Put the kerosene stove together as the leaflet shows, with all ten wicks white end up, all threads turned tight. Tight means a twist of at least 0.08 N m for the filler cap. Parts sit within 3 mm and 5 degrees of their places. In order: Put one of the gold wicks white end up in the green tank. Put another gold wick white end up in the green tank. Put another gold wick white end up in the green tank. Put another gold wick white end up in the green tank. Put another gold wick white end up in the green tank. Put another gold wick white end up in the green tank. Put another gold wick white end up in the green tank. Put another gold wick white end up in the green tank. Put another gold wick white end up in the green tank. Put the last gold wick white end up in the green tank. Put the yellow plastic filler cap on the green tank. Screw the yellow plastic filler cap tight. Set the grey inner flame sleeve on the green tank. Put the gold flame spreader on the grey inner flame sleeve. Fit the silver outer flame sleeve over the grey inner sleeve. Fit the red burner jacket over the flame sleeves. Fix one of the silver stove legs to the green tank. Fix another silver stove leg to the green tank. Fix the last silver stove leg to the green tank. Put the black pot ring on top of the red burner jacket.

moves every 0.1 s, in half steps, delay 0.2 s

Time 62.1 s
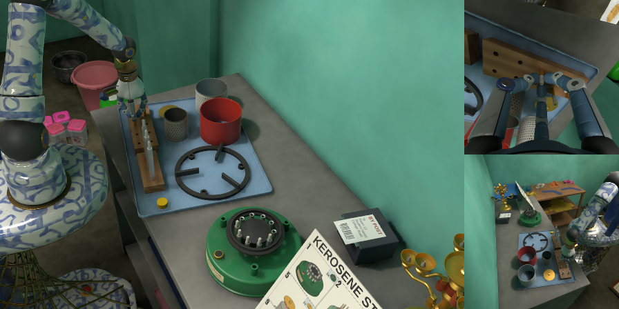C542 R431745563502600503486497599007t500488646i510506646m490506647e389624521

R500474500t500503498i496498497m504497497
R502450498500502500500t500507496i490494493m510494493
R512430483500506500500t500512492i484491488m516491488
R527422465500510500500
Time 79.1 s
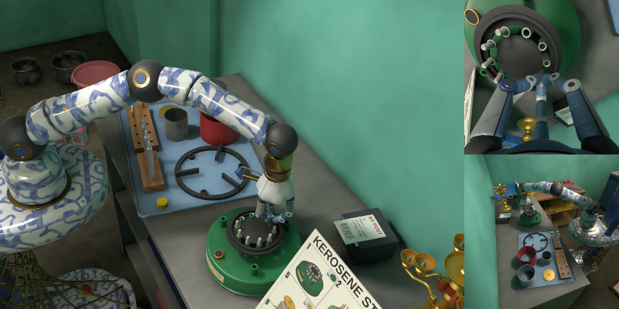C542 R535731446503600500581498559003t500491646i508504646m491504646e460656479

Rt500498499i501501499m499501499
Rt500498499i502501499m498501499
Rt500495500i505503500m496503500
hold
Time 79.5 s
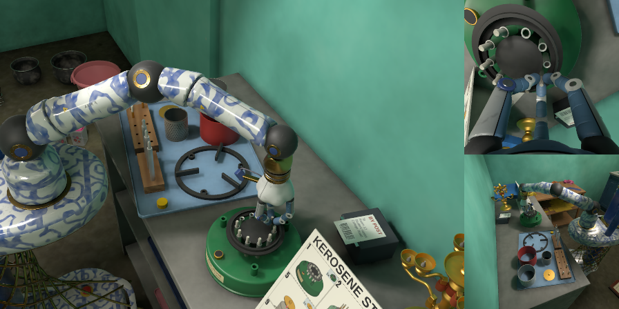C542 R535731446503600500581498559007t500488646i509505646m489506646e460656479

Rt500497501
R500490500
R500474500
R496460502
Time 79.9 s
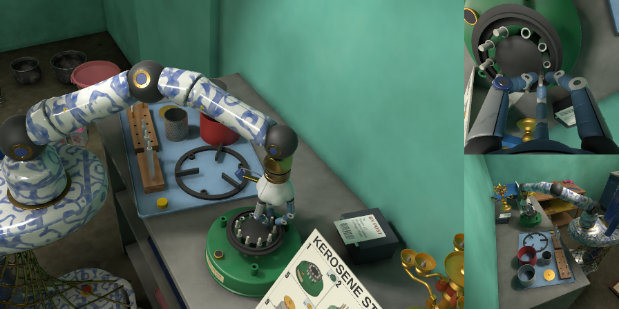C542 R535730446503600500581498559016t500484646i514508647m486508647e460655479

R492456505500498500500
R484458520500492500500
R466470541500484500500
R450482563500476502500
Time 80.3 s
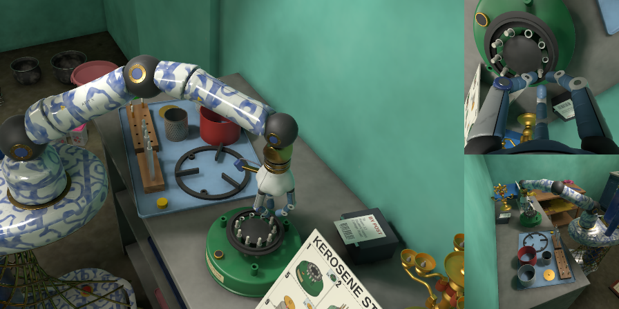C542 R533722448503600500579497561016t500484647i514508647m486508647e457650480

R439492574500472502500e447448561
R435500578500470502500
R433506580500470502500
R433508580498470502500
